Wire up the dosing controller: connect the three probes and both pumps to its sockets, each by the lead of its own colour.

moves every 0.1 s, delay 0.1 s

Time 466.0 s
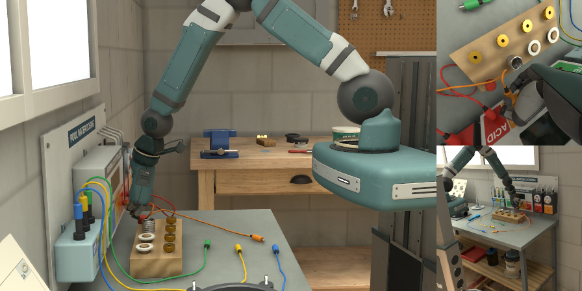C510 R446593571458563565500572431004t517534606i518559607m506545563e513466540

hold
R499503500501501506500
R498507500502502511500
R498507500
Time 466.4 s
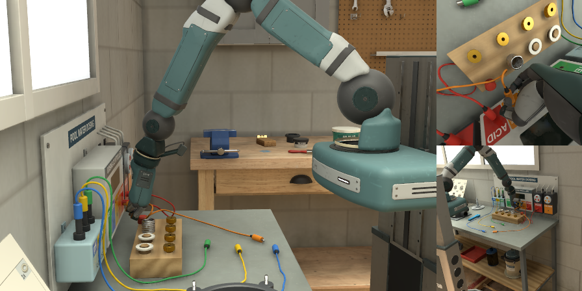C510 R445594571455560567495573431004t517534606i518559607m506545563e513466541

R497505499
R496503499500500501500
R496502500
R497501500501497500500
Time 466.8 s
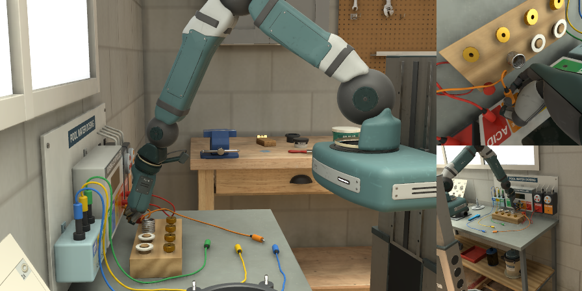C510 R444596571453557568491573432004t517534606i518559607m506545563e512468541

R497501501503494500500
R496500502505491499500
R495499503506489499500
R496499502504492499500t501504498
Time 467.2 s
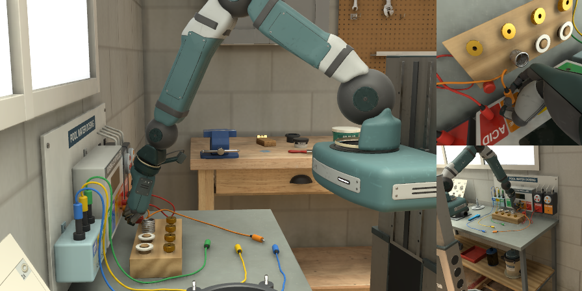C510 R442596571447554565498576435004t517534606i518559607m506545563e511469541

Rt501506498i502492496
Rt501507497i502491495
Rt501508497i502490494
R499499501500500500500t501510496i502489494
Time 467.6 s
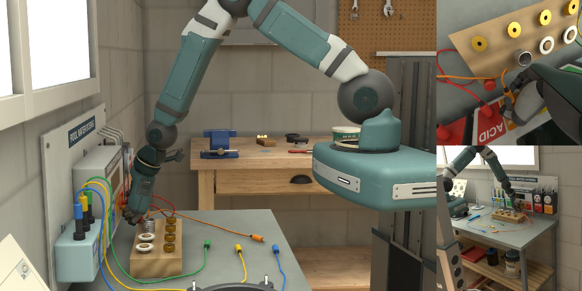C510 R442596571444553564502578437003t517534606i519559607m506545563e511469541

Rt501511495i502488493
hold
Rt500507497i499492495
Rt500503499i499495497
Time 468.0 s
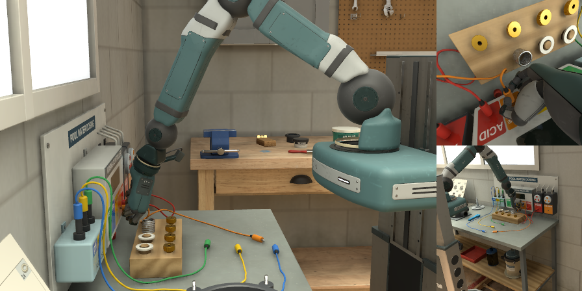C510 R441596572444553564502578437003t517534606i521558607m506545563e511469541

Rt500504499i500494496
Rt501507498i502491495
R497499500500498499500t502513494i503486491m500500501
R496499500500497497500t503521488i504480485
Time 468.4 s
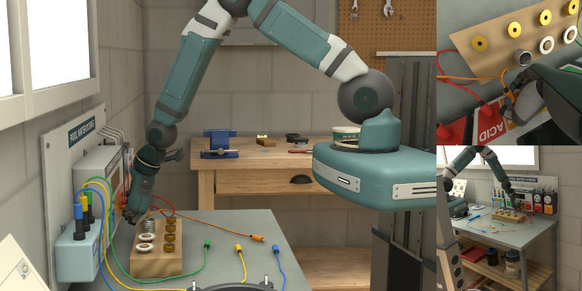C510 R441596572444553564502578437003t517534606i519559607m506545563e511469541

R494498500500497496500t504525483i506476480
R493498500500497497500t503526482i506475479
R492498501500497497500m500500499
R491498501500497497500t502527482i506474479
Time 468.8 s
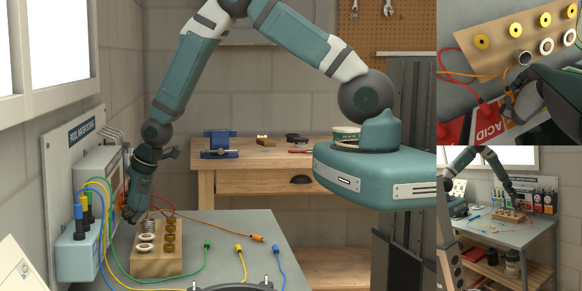C510 R441596571444556562509578438002t519535606i519559607m506545564e511470541

R491498501500497498500
R491498502500498498500
R492497502500498499500
Rt503526480i506474480
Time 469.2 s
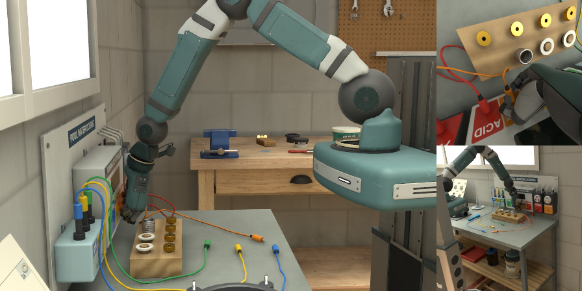C510 R440596572445558560515577438002t519536606i519560607m506545563e510471541

R492498501
hold
hold
R496498500500503504500
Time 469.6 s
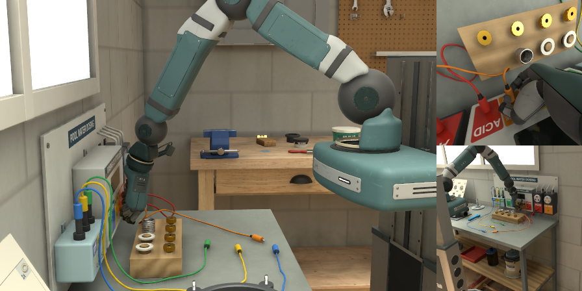C510 R439596572444558559515577439001t520536605i519560607m506545563e510471541

R499499499499506507500
R501500499499506507500
R502500499499504505500
hold
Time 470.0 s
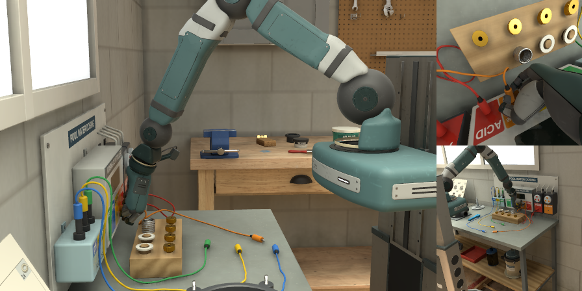C510 R440596571444554563506578438001t520536606i518560608m506545563e510470541

R502499499500501501500
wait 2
Rt501517490i504482489
Rt500503499i501496499
R503494497500500500500t500498500i500501500
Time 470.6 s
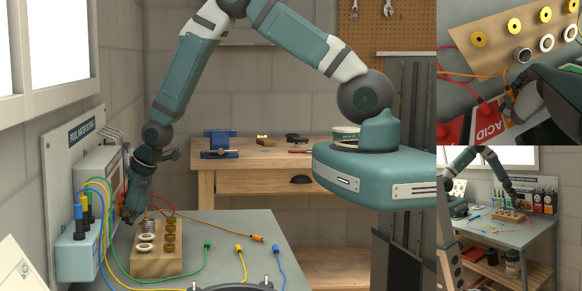C510 R440596571444554563504578437001t520536606i518560608m506545563e510470541

R505488494t501496500i500504500
R510481491t500492499i499507499m500499502
R517476489499500500500t499492500i499507499m500499505
R526477484498503501500t498495500i499504499m500498507
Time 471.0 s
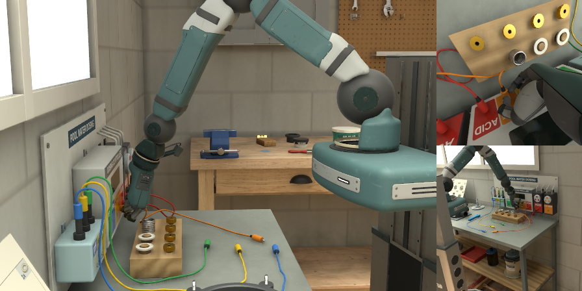C510 R442592569444554563504578437008t520532606i518564608m506545563e514466539

R532482479497505501500i500501500m500499507
R530488469496504501500i500499500m500500506
R524494459495502500500
R518498453494501500500t499500501m500501502
